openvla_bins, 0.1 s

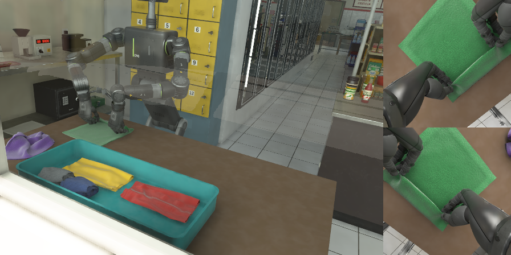R -510 -41 1655, 27 44 86, -22 89 -39, 0, tips 16 37 125, 22 51 126, 6 51 125, -13 47 122, -28 49 109. L -361 2 1589, 27 44 86, 54 -80 24, 1, tips 16 -36 125, 21 -51 126, 5 -52 125, -12 -47 122, -27 -49 109. Base. Camera 1463, 9 -92 -38

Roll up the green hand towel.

127 129 127 128 128 128 0 128 128 128 128 128 128 128 128 128 128 128 128 128 128 128 127 128 127 128 128 128 0 128 128 128 128 128 128 128 128 128 128 128 128 128 128 128 128 128 128
